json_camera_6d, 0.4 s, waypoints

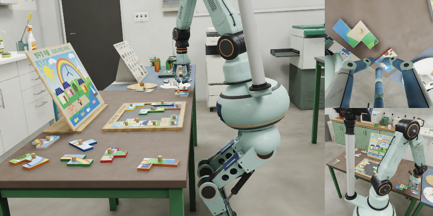R 111 -150 1884, 4 97 25, -13 -24 96, 23, tips 0 -19 146, 16 10 146, -17 10 147. Base. Camera 402, -6 -97 -26
{"arm": {"position": [0.111, -0.150, 1.884], "rotation": [-0.990, 0.076, -0.120, -0.135, -0.241, 0.961], "gripper": 0.023, "thumb": [0.000, -0.019, 0.146], "index": [0.016, 0.010, 0.146], "middle": [-0.017, 0.010, 0.147]}, "base": [0.000, 0.000, 0.000]}

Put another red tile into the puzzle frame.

{"arm": {"position": [0.122, -0.146, 1.910], "rotation": [-0.990, 0.084, -0.111, -0.129, -0.251, 0.959], "gripper": 0.023, "thumb": [0.000, -0.019, 0.146], "index": [0.017, 0.010, 0.146], "middle": [-0.017, 0.010, 0.147]}, "base": [0.000, 0.000, 0.000]}
